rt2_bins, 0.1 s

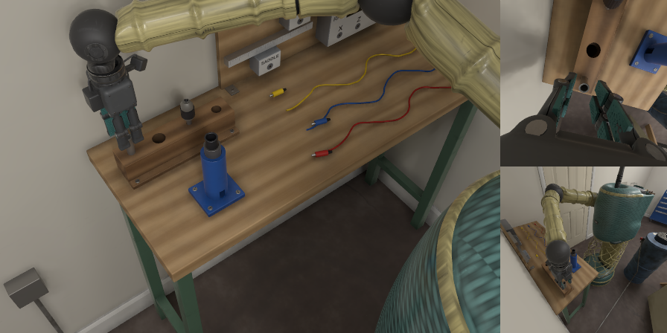R 667 409 127, 0 0 -100, -96 -30 0, 35. Camera -87 403 920, 58 -20 -79, -32 -95 0

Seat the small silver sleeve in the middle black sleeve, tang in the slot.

0 128 128 125 128 128 128 174
